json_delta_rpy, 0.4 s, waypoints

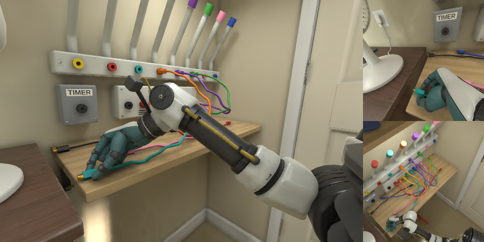R 564 -126 794, 21 65 -73, 94 -34 -4, 12, tips 16 28 125, 16 66 126, 6 44 74, -10 40 66, -22 39 60. Base. Camera 258 113 979, 40 -90 -20, -91 -41 3

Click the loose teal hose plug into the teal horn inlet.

{"arm": {"position": {"x": -1.8, "y": -0.2, "z": -3.4}, "rotation": {"roll": -0.7, "pitch": 0.0, "yaw": -0.1}, "grip": 0.00, "thumb": {"thumb_x": 0.0, "thumb_y": 6.0, "thumb_z": 0.0}, "index": {"index_x": 0.1, "index_y": -5.9, "index_z": 0.0}, "middle": {"middle_x": -0.1, "middle_y": -1.0, "middle_z": -1.4}, "ring": {"ring_x": 0.0, "ring_y": 0.0, "ring_z": -0.4}, "little": {"little_x": 0.2, "little_y": 0.0, "little_z": -0.4}}, "base": {"forward": 0.1, "left": 0.0, "turn_left": 0.0}}
